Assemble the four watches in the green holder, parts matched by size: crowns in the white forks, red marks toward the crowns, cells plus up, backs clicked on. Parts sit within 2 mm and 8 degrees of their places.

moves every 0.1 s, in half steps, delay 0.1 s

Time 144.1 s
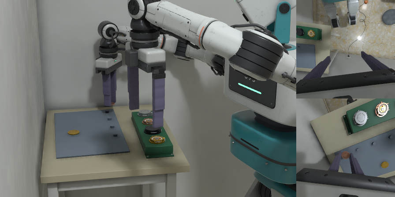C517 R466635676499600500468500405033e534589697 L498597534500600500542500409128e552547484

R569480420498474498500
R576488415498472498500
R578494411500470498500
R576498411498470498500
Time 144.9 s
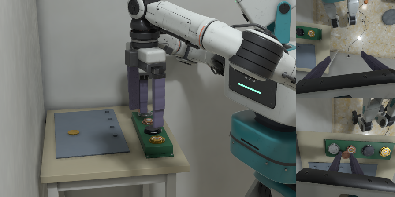C517 R496631642499600501508501400033e537593698 L498597534500600500542500409128e552547484

R520502477
hold
hold
R500500498
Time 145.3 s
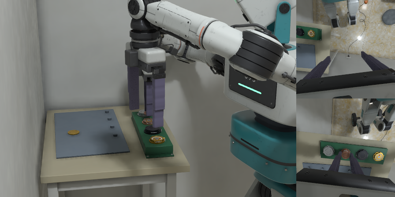C517 R500631638500600500513500401033e535591697 L498597534500600500542500409128e552547484

hold
R500500500
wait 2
R500516500
R500532500
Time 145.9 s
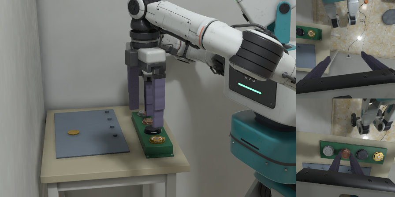C517 R500631637500600500513500401033e535591697 L498597533500600500542500409128e552547484

R500528500
R500514500500500502506
hold
hold
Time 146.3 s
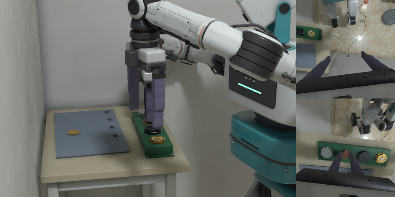C517 R500637637500600500513500401033e537593698 L498597533500600500542500409128e552547484

hold
hold
hold
R500494500
R500488500500500498479
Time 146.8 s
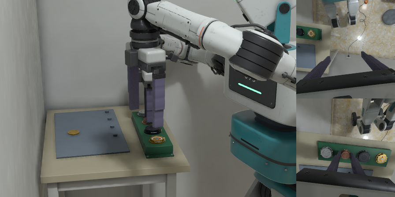C517 R500637637500600500513500401039e537593698 L498597533500600500542500409128e552547484

hold
hold
hold
hold
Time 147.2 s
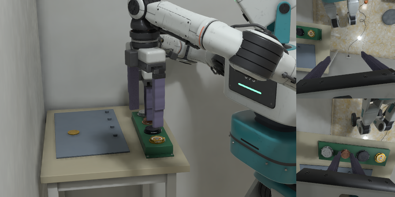C517 R500635637500600500513500401027e536593698 L498597533500600500542500409128e552547484

hold
hold
R500506500
R500512500
R500510500
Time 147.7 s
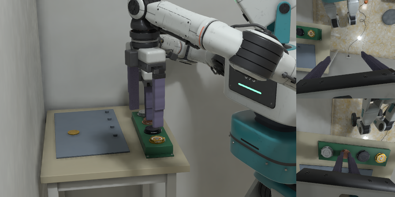C517 R500636637500600500513500401018e537593698 L498597533500600500542500409128e552547484

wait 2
R500512500
R500518500
R500524500
R500528500
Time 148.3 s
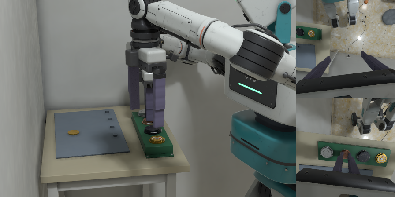C517 R500637637500600500513500401018e537593698 L498597533500600500542500409128e552547484

hold
R500528500
hold
hold
R500506500
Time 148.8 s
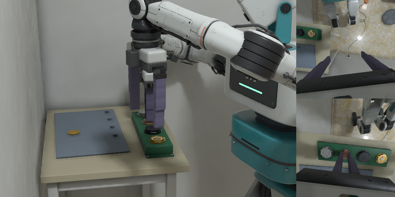C517 R500637637500600500513501401018e537593698 L498597533500600500542500409128e552548484

R496488500
R480482499498502500500
R460484495500504502528
R438492494500506500500
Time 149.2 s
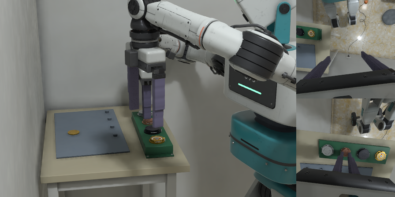C517 R497634637500600500512500401018e535592697 L498597533500600500542500409128e552548484

R420496493500508500500
R408500490500508502500
R400504489500508502500
R398510489500510500500
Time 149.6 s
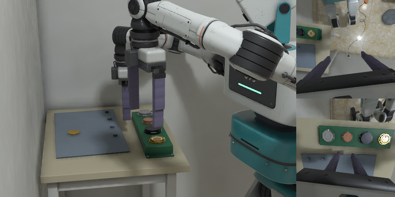C517 R478634635501600500506500400046e526581694 L498597534500600500542500409128e552547484

R397512489500510502500
R397516489500510502500
R400516489500510502500
R406516490500508502500e454456441
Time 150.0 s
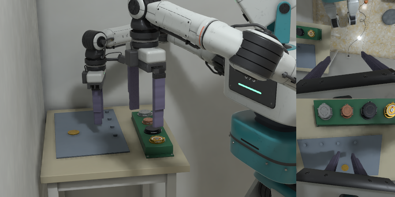C517 R456637633502600500498500400046e513569683 L498597534500600500542500409128e552547484

R416516490500508504500e458464441
R434512494500506504500e467474450
R454510495498504502500e477482460
R474504496
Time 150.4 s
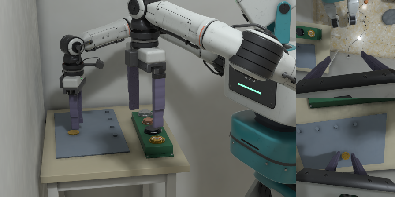C517 R439640631501600500493500400046e503561670 L498597533500600500542500409128e552547484

hold
R500500500
hold
hold
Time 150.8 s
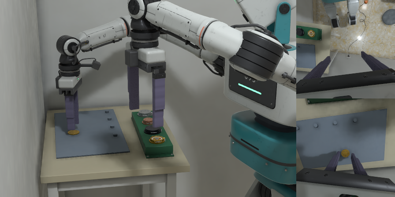C517 R437640631500600499492499400046e502560667 L498597534500600500542500409128e552548484

R500518500
R500532500
R500528500e495496492
R500514500e499488492
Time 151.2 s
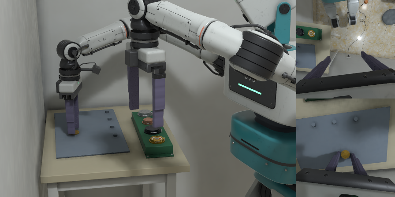C517 R437645631500600500492500400046e501561667 L498597534500600500542500409128e552548484

R500504500e498494496
hold
hold
R500500500500500500488
hold
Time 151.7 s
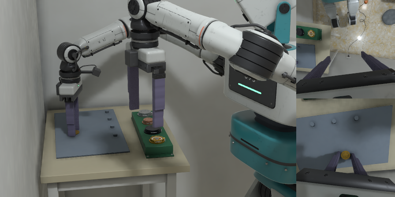C517 R437646631500600499492500400046e501560666 L498597534500600500542500409128e552548484

hold
hold
hold
hold
R500484500
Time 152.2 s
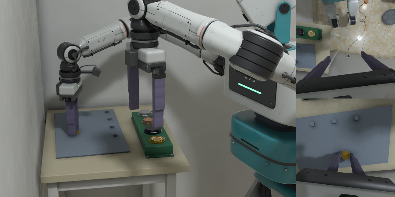C517 R437646631500600500492500400037e501560666 L498597533500600500542500409128e552548484

R502468498
R517458489
R537456480
R560460472
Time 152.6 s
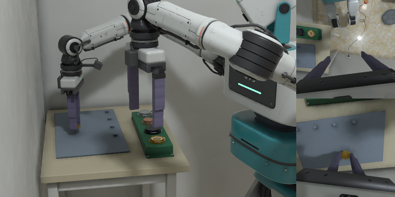C517 R440639629500600499492499400037e503557667 L498597533500600500542500409128e552548484

R575466465
R585476460
R591486456e524498526
R593494454e519500519
